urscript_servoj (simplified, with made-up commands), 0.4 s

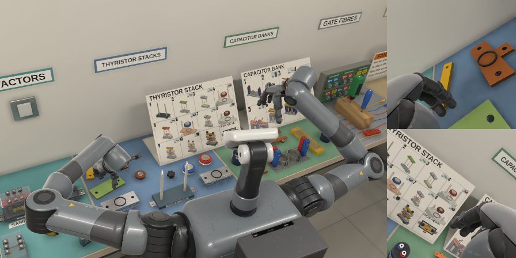R joints 11 84 29 129 86 -96 39, 460 -352 320, 0 0 -100, 100 0 0, 96, tips 17 -13 122, 29 106 124, 6 107 125, -18 107 121. L joints 67 79 -71 107 -124 66 -105, 574 247 47, 0 -1 -100, -93 -36 0, 66, tips 17 -6 123, 27 -88 125, 6 -88 125, -13 -40 67. Torso joints 619. Base. Camera -465 414 1126, 70 -35 -62, -39 -92 7
right: servoj([0.1931, 1.4699, 0.5021, 2.2492, 1.5009, -1.6756, 0.6756])
right: rq_move(0)
right: set_thumb([0.017, -0.013, 0.122])
right: set_index([0.029, 0.106, 0.124])
right: set_middle([0.006, 0.107, 0.125])
right: set_ring([-0.018, 0.107, 0.121])
left: servoj([1.1726, 1.3757, -1.2379, 1.8762, -2.1657, 1.1586, -1.8300])
left: rq_move(80)
left: set_thumb([0.017, -0.006, 0.123])
left: set_index([0.027, -0.088, 0.125])
left: set_middle([0.006, -0.088, 0.125])
left: set_ring([-0.013, -0.040, 0.067])
set_torso([0.619])
set_base([0.000, 0.000, 0.0000])

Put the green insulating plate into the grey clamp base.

left: servoj([1.1403, 1.3444, -1.2586, 1.8516, -2.2101, 1.1285, -1.8167])
left: rq_move(114)
left: set_thumb([0.017, -0.016, 0.123])
left: set_index([0.027, -0.083, 0.125])
left: set_middle([0.006, -0.084, 0.124])
left: set_ring([-0.013, -0.040, 0.064])
set_base([0.000, 0.000, 0.0004])
